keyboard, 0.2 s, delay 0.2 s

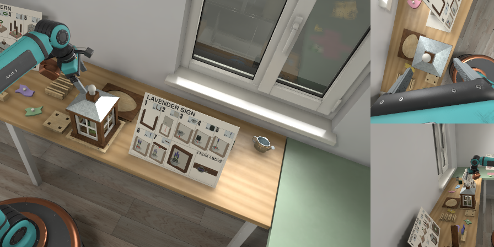R -263 840 880, 31 94 13, 19 8 -98, 103. Base. Camera 1953, 12 76 64, 99 -15 0

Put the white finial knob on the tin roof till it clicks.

> z7
